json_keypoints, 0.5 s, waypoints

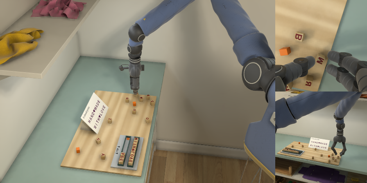R 353 -843 863, -2 -3 -100, -38 -93 3, 22, tips 0 -23 176, 15 22 178, -15 21 178. Base. Camera 1017 576 1920, -36 -74 -57, -90 43 1
{"arm": {"points": [355.4, -839.6, 982.5, 360.8, -823.4, 861.8, 344.7, -862.6, 863.3], "thumb": [0.0, -23.3, 176.2], "index": [15.2, 21.8, 178.0], "middle": [-15.2, 21.3, 178.4]}, "base": [0.0, 0.0, 0.000]}

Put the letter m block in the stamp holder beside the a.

{"arm": {"points": [356.8, -839.4, 980.9, 362.2, -823.1, 860.3, 346.1, -862.3, 861.7], "thumb": [0.0, -23.4, 176.2], "index": [15.2, 21.1, 178.0], "middle": [-15.2, 21.3, 178.5]}}
